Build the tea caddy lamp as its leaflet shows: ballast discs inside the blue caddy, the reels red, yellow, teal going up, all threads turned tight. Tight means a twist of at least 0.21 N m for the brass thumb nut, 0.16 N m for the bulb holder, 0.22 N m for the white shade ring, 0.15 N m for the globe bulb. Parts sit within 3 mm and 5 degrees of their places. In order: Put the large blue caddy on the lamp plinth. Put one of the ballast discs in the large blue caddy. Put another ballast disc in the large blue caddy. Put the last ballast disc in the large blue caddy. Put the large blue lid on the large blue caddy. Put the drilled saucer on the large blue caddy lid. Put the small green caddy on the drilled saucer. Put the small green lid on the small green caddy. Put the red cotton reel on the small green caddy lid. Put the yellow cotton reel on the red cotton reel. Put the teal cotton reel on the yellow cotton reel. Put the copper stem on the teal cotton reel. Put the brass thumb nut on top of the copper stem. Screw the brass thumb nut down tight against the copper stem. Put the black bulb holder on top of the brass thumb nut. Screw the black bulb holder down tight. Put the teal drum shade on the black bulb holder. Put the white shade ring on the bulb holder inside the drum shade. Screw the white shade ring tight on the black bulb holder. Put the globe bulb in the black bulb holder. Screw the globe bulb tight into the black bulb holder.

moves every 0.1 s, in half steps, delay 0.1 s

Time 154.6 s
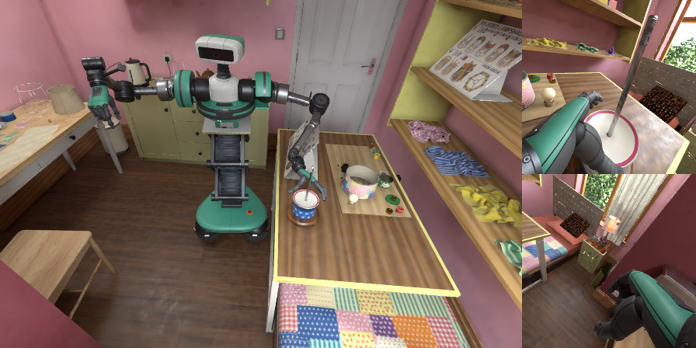C540 R354626476517599502512500401039t515510625i515583626m506544574r490540566l479539559e326630564 L556701449478562425407510535096t516534609i521374610m504372611r488373608l470378587e581639561

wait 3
L500498500
hold
L500494504
L506482519
L515462535
L523438549
L524416553
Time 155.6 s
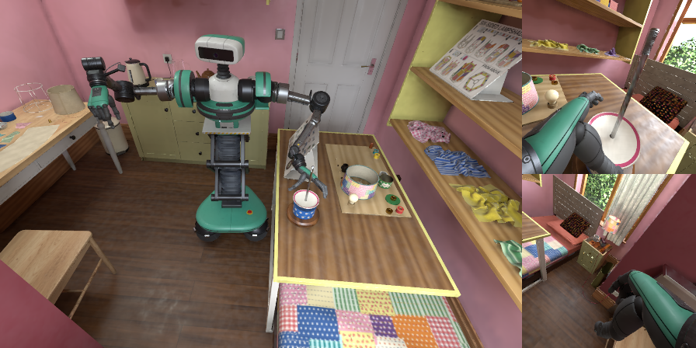C540 R354626476517599502512500401039t515510625i515583626m506544574r490540566l479539559e326630564 L557697453478562425407510535096t515533609i521373609m504372611r488372607l470378587e582636565

L523396547
L519382535
L517374523500502500500
L517370514
L516370507e495490541
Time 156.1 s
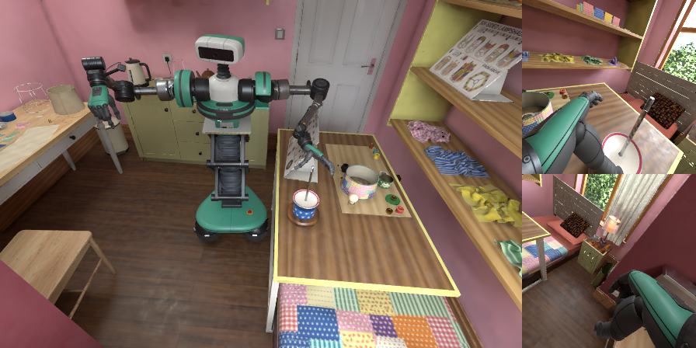C540 R354626476517599502512500401039t515510625i515583626m506544574r490540566l479539559e326630564 L563672463478562425407510535096t515533609i521373609m504372611r488372607l470378587e583626584

L511370503500502500500
L511370499
L510376497
L509388495500502500500
L506404494
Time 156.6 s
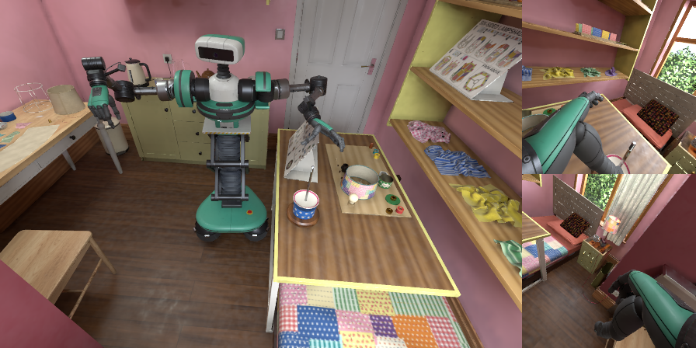C540 R354626476517599502512500401039t515510625i515583626m506544574r490540566l479539559e326630564 L566640464478562425407510536096t515533609i521373609m504372611r488372607l470378587e582624589

L504426495
L503448496
L501474497
hold
hold
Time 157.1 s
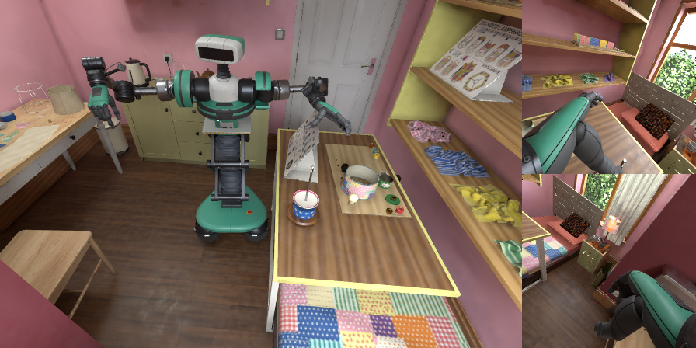C540 R354626476517599502512500401039t515510625i515583626m506544574r490540566l479539559e326630564 L567623463477563425407510536096t515533609i521373609m504372611r488372607l470378587e582624585

L500500500
Lt500498502i499503504m500510503r500503501
Lt503492507i496510509m500542504r499522507l501509508
Lt500485511i495516512m501572485r500568498l504541519
Lt499482511i495517510m502568466r502579471l507574502
Lt501486507i497513506m503541461r503559453l507572467
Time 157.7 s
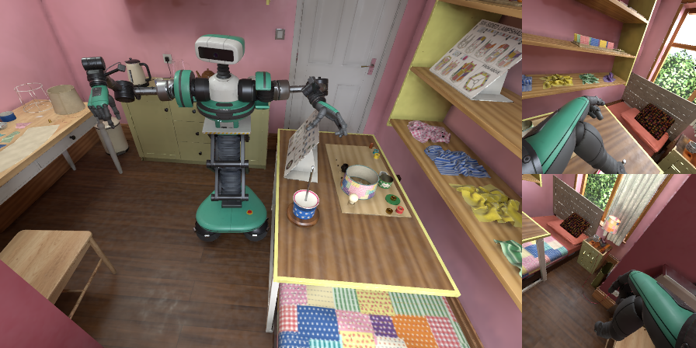C540 R354626476517599502512500401039t515510625i515583626m506544574r490540566l479539559e326630564 L567623463477562425407510536096t516523618i517384619m503431608r487419613l473403605e582624585

Lt500492503i499507503l506541456
Lr501505483l502509469
Lm500501497l500500490
Lt499500500r500500498l500500496
Lr500500498
B502501495
